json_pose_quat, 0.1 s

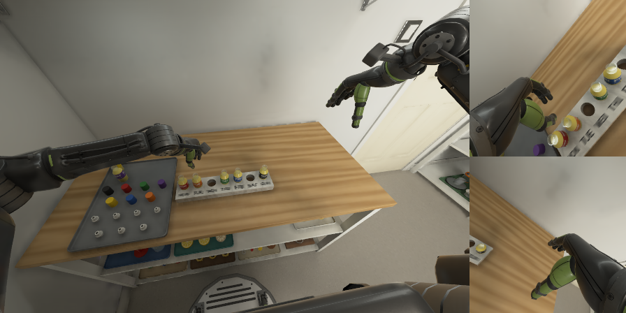R 469 -393 1120, 0 0 -100, 100 0 0, 96, tips 15 -12 123, 21 106 124, 4 106 125, -13 107 122, -28 104 102. L 532 76 918, 4 2 -100, -95 31 -3, 30, tips 14 -25 124, 24 -69 125, 6 -69 125, -10 -40 65, -21 -39 59. Base. Camera 103 -14 1360, 69 -11 -71, -15 -99 0
{"right": {"position": [0.469, -0.393, 1.120], "rotation": [0.001, -0.707, -0.707, 0.000], "gripper": 0.096, "thumb": [0.015, -0.012, 0.123], "index": [0.021, 0.106, 0.124], "middle": [0.004, 0.106, 0.125], "ring": [-0.013, 0.107, 0.122], "little": [-0.028, 0.104, 0.102]}, "left": {"position": [0.532, 0.076, 0.918], "rotation": [0.023, -0.586, 0.810, -0.002], "gripper": 0.030, "thumb": [0.014, -0.025, 0.124], "index": [0.024, -0.069, 0.125], "middle": [0.006, -0.069, 0.125], "ring": [-0.010, -0.040, 0.065], "little": [-0.021, -0.039, 0.059]}, "base": [0.000, 0.000, 0.000]}

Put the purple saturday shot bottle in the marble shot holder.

{"left": {"position": [0.543, 0.129, 0.916], "rotation": [0.017, -0.583, 0.812, -0.002], "thumb": [0.015, -0.024, 0.124], "index": [0.024, -0.070, 0.125], "ring": [-0.010, -0.040, 0.066]}}
